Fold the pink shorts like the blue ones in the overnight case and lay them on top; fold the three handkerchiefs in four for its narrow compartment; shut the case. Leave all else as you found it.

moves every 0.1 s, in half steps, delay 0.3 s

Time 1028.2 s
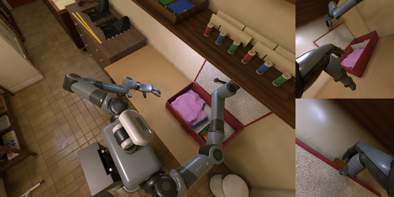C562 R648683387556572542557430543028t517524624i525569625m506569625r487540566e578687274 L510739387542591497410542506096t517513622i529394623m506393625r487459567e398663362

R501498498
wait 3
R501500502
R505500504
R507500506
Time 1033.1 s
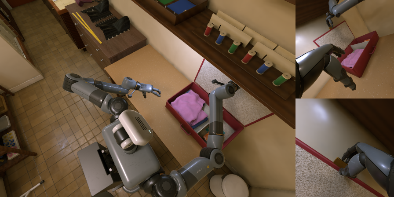C562 R643684384552575540560434546028t517524624i526569625m506569625r487540566e580690271 L510739387542591497410542506096t517513622i529394623m506393625r487459567e398663362

R488504492
R492502493
R495502494
R497502497i500500501m500500499
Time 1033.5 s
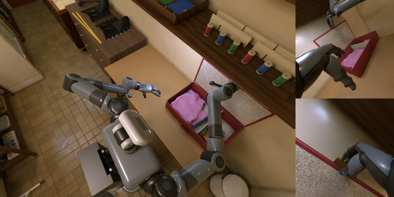C562 R640685381552575540560434546028t517524624i525568624m506568624r487540566e581692267 L510739387542591497410542506096t517513622i529394623m506393625r487459567e398663362

R498502499
hold
R500502500m500501501
hold
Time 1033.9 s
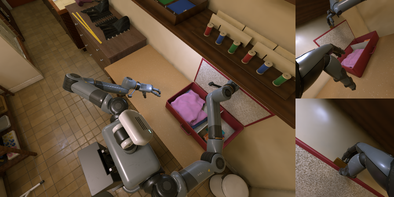C562 R638685380552576539560434546028t517524624i525569624m506568624r487540566e581693266 L510739387542591497410542506096t517513622i529394623m506393625r487459567e398663362

hold
R502498501
R503496503501500498500i500501500
R505494504
R505496504501502498500
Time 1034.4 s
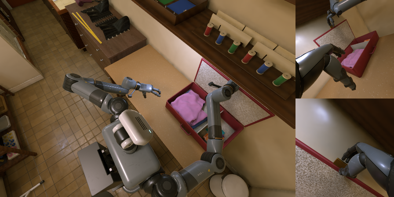C562 R638685380552576539560435546028t517524624i525568625m506569625r487540566e581694266 L510739387542591497410542506096t517513622i529394623m506393625r487459567e398663362

R505500504
R505506504499500502500e502492501
R503510503499500504500t500501500
R504510501497500503500
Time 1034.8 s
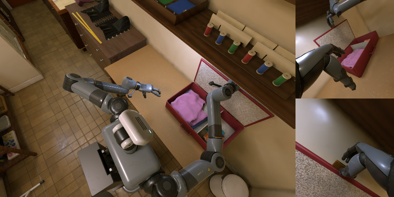C562 R639684381553575539560434545029t517524624i526569625m506569625r487540566e581693267 L510739387542591497410542506096t517513622i529394623m506393625r487459567e398663362

R502512501497500503500
R502512501497500503500
R502512501497500503500
R502510501
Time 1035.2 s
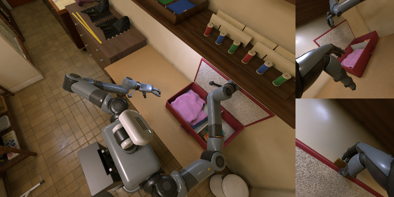C562 R640686381552577538561436546028t517525624i526569625m506569625r487540566e581692267 L510739387542591497410542506096t517513622i529394623m506393625r487459567e398663362

R500510500499500504500
hold
hold
hold
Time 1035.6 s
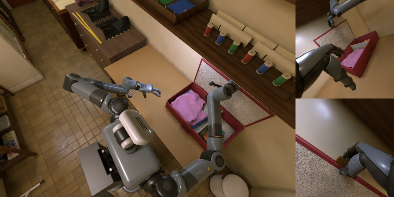C562 R640689381550578537563438547028t517525624i526569625m506569625r487540566e581692268 L510739387542591497410542506096t517513622i529394623m506393625r487459567e398663362

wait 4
R475506480504500493500t500501500i500499500
R449514460510500486500t501507499i500496499m500497499r500500499
R437520450513500485500t500502500i500497500m500498500r500500501
R435522450510500486500t500506498i500496499m500497499r500500499e501548440
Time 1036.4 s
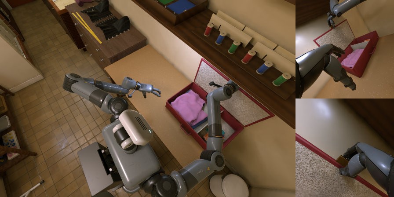C562 R640689381550578537563438547028t517525624i526569625m506569625r487540566e581692268 L510739387542591497410542506096t517513622i529394623m506393625r487459567e398663362

R435528452508500488500t501512496i499494498m500494498r500500497
R436532454510500488500t500499500i500501500m500499500r500500501
R440536457510500488500t500494502i500502501m500501501r500500502
R440540455510500488500t499491503r500500502
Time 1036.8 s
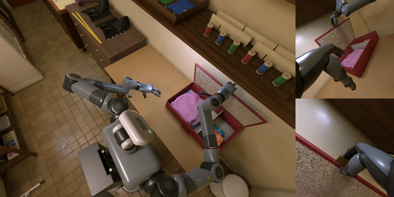C562 R626693371558569543555428542019t517530623i525565624m506566624r487540566e582703255 L510739387542591497410542507096t517513622i529394623m506393625r487459567e398663362

R442544456510500488500t499495502e481540451
R444548457510500486500e480534453
R447552462508500486500e477534456
R449556462508500488500t500501499e474534459
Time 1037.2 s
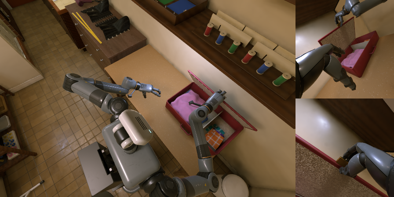C562 R612701361564560548548420536023t517526624i525566625m506566624r487540567e578714244 L510739387542591497410542506096t517513622i529394623m506393625r487459567e398663362

R450558465510500488500t501502499e474532461
R452560465510500488500t501503499e473528463
R455562468507500490500t501504499e474524467
R456564471506500493500t501504499e475522472
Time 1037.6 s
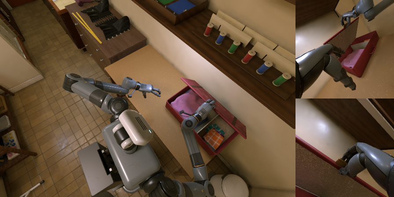C562 R601712353569550552540414531026t516524624i525566625m506566624r487540567e574722234 L510739387542591497410542506096t517513622i529394623m506393625r487459567e398663362

R460568472503500497500t501504499e478520477
R466570475501500498500t500504499e479518479
R469572476501500498500e478516483
R471572479e479516488
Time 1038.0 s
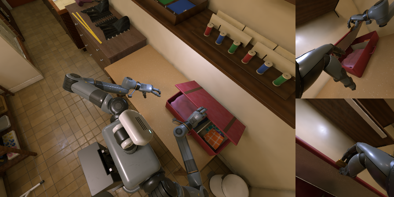C562 R591726346572543554534410526024t517526624i525566625m506566624r487540567e568727226 L510739387542591497410542506096t517513622i529394623m506393625r487459567e398663362

R476564483e481514492
R481554486t500503499e485512496
R486546490t501503500e488510499
R490538493e491508502
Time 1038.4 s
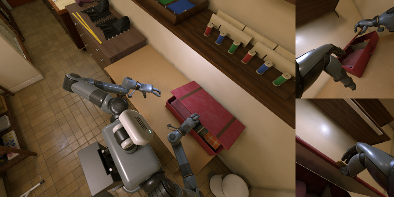C562 R584741341572542555533409526022t517527623i525566625m506566624r487540567e563731222 L510739387542591497410542506096t517513622i529394623m506393625r487459567e398663362

R493522496
hold
Rt500503499
hold
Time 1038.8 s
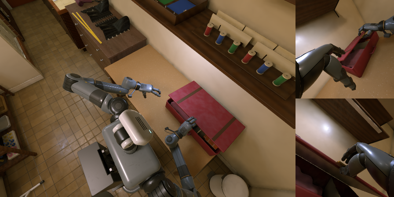C562 R581751339572542555533409526022t517527624i525566625m506566624r487540567e561733222 L510739387542591497410542506096t517513622i529394623m506393625r487459567e398663362

R498500499
R497510497500502500500
R495520496t501503500
R493524496
R493524496502500501500
R495524496
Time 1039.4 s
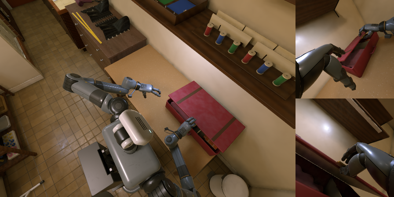C562 R581752338573542554533409526022t517528623i525566625m506566624r487540567e560734222 L510739387542591497410542506096t517513622i529394623m506393625r487459567e398663362

R495524496
R495526496
R495526496
R495524496
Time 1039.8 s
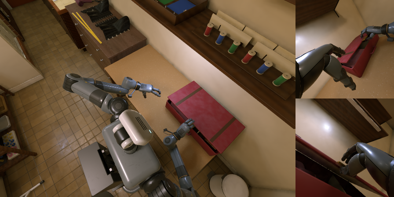C562 R580758338573542554534409525022t517528624i525566625m506566624r487540567e558735222 L510739387542591497410542506096t517513622i529394623m506393625r487459567e398663362

R496522499
R498518499t500502499
R499516498
R499510498
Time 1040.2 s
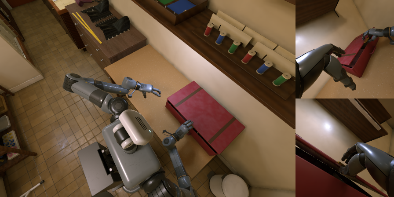C562 R579764337573542554534409525021t517528624i525566625m506566624r487540567e557737223 L510739387542591497410542506096t517513622i529394623m506393625r487459567e398663362

hold
hold
hold
R498502499
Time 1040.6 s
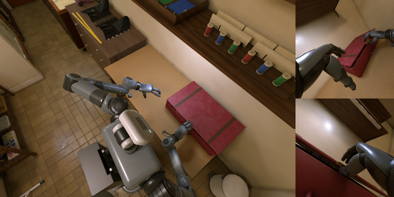C562 R579767337573542554534409525021t517528623i525566625m506566624r487540567e556738224 L510739387542591497410542506096t517513622i529394623m506393625r487459567e398663362

R498504499t500502500
R498506499
R498506499
R498506499t500502500
R498506499
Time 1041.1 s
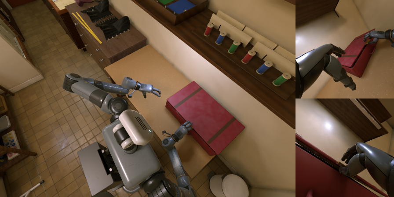C562 R579768337573542554534409525022t517528623i525566625m506566624r487540567e555738224 L510739387542591497410542506096t517513622i529394623m506393625r487459567e398663362

R498504499
R498504499
R499506498498500501500
R499506498
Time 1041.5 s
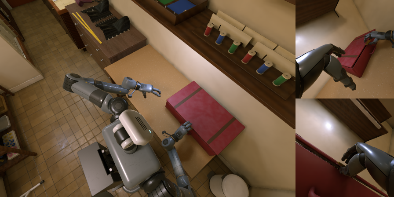C562 R578769337573542554534409525022t517527624i525566625m506566624r487540567e555738225 L510739387542591497410542506096t517513622i529394623m506393625r487459567e398663362

R498506499500500500500t501502499
R498506499
R500506500
R500506500
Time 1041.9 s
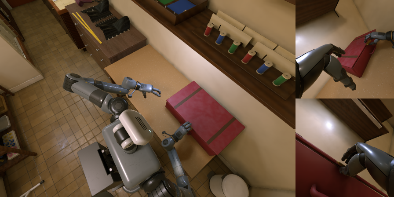C562 R578771336572543554534410526022t517528624i525566625m506566624r487540567e555738225 L510739387542591497410542506096t517513622i529394623m506393625r487459567e398663362

R499508498t499500500
R499508498t500499500
R500508500
R500506500
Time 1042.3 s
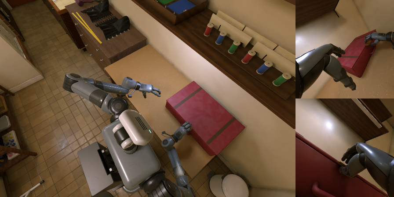C562 R578772336573542554534409525020t517529623i525566625m506566624r487540567e554739225 L510739387542591497410542506096t517513622i529394623m506393625r487459567e398663362

R500504500
hold
hold
R493498494499500502500t500496500i500504500m500504500e505496497
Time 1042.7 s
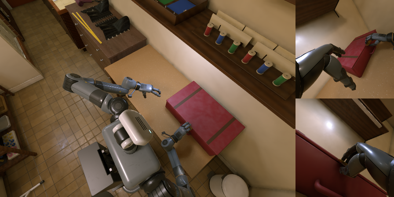C562 R578774336573542554534409526021t517528623i525566625m506566624r487540567e554739226 L510739387542591497410542506096t517513622i529394623m506393625r487459567e398663362

R488496490t500493500i501507500m500506500
R487496488499500502500
R485498487i500503500
R485498487497498503500
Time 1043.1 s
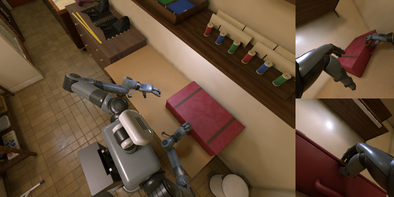C562 R577774336572543554534410526023t517527623i525567625m506567624r487540567e554739225 L510739387542591497410542506096t517513622i529394623m506393625r487459567e398663362

R485498487496498505500
R486498485496498505500
R486498485497496503500
R486496485497496503500
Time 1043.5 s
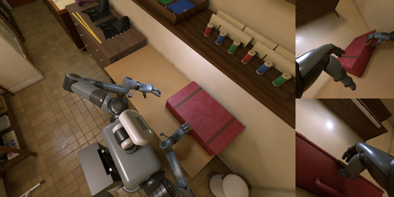C562 R574773333571545554536411527034t517521623i526573625m506572624r487540567e554738222 L510739387542591497410542506096t517513622i529394623m506393625r487459567e398663362

R486498485496498505500
R490498491497498503500
hold
hold
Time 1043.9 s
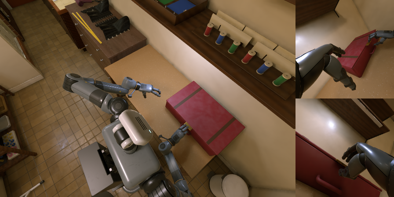C562 R571773330568549554538413530034t517521623i526573625m506572624r487540567e554737218 L510739387542591497410542506096t517513622i529394623m506393625r487459567e398663362

R502500501
hold
hold
R503484482494496507500t500494500i501506500m500506500
R506470466488492513500t500488500i501511500m500512500
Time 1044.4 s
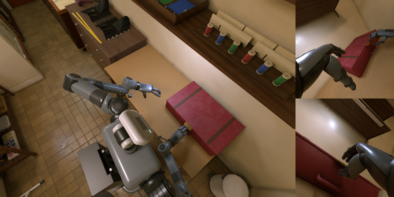C562 R570773329567550554539414532034t517521623i526573625m506572624r487540567e554737217 L510739387542591497410542506096t517513622i529394623m506393625r487459567e398663362

R505464460485490516500t500484500i501516500m500516500
R505462460485490516500t500482500i502517500m500517500
R505464460485490516500t500485501i501514500m500517500
R507464462485490516500t500483499i501513500m500518500e523440448
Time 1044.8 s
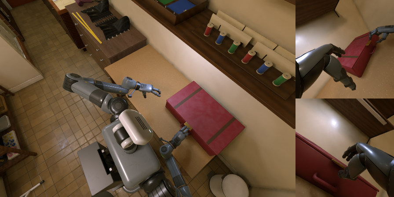C562 R570769324561558553543419539051t517513623i527581625m506581625r487540567e556733211 L510739387542591497410542506096t517513622i529394623m506393625r487459567e398663362

R511462462485490514500t500488498i501509499e525432451
R518462461485492514500i501507499
R522462461483494516500t500497499i500504499
R522462461483496516500
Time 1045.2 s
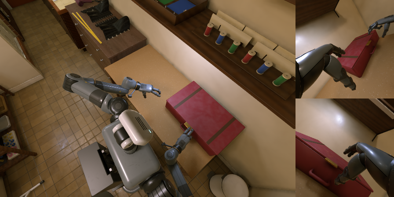C562 R571761315549571550550430551094t517492623i529601625m506603625r487540567e561721198 L510739387542591497410542506096t517513622i529394623m506393625r487459567e398663362

R522462461483496514500
R519462462484494512500
R515472471489496509500
R509482482491498508500
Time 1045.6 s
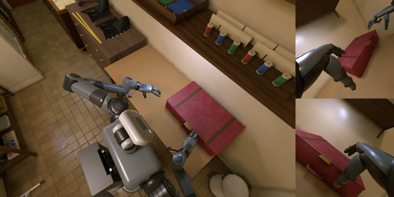C562 R576753306538583542555444562096t517487622i529606623m506607625r487540567e564705188 L510739387542591497410542506096t517513622i529394623m506393625r487459567e398663362

R508486486494498507500
R507486490494498505500e493476488
R505488489494498505500e467516476
R508490488495498503500e453536468
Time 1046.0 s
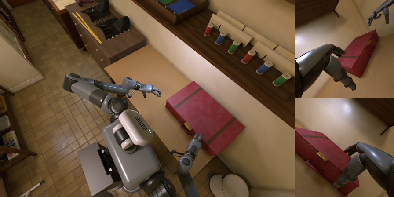C562 R578747300530588536557453568096t517487622i529606623m506607625r487540567e565690182 L510739387542591497410542506096t517513622i529394623m506393625r487459567e398663362

R507494490498500501500e470522481
hold
hold
R500502500
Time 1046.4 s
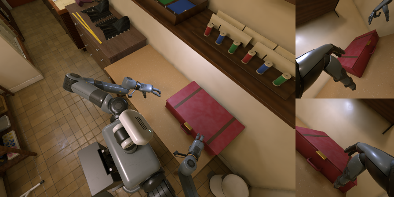C562 R580745298527591533557458570096t517487622i529606623m506607625r487540567e559691178 L510739387542591497410542506096t517513622i529394623m506393625r487459567e398663362

hold
hold
hold
hold
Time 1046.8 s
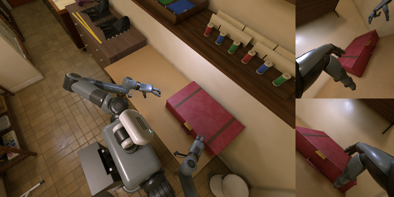C562 R580745298527591533557458570096t517487622i529606623m506607625r487540567e558692177 L510740387542591497410542506096t517513622i529394623m506393625r487459567e398663362

hold
hold
hold
R500500500
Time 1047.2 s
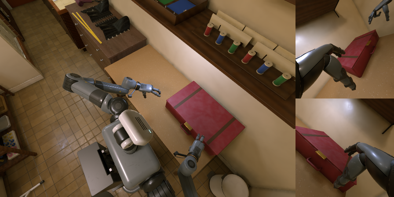C562 R580745297527591533557458570096t517487622i529606623m506607625r487540567e558692177 L510739387542591497410542507096t517513622i529394623m506393625r487459567e398663362

hold
hold
hold
hold
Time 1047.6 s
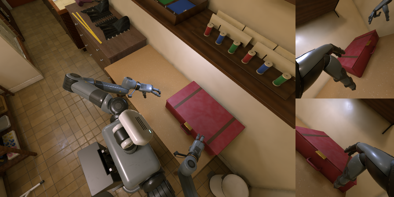C562 R580745298527591533557457570096t517487622i529606623m506607625r487540567e558692177 L510739387542591497410542506096t517513622i529394623m506393625r487459567e398663362

hold
hold
hold
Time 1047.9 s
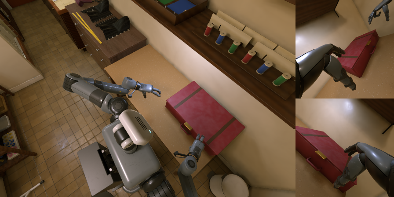C562 R580745298527591533557458570096t517487622i529606623m506607625r487540567e558692177 L510739387542591497410542506096t517513622i529394623m506393625r487459567e398663362

hold
hold
hold
hold
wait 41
done
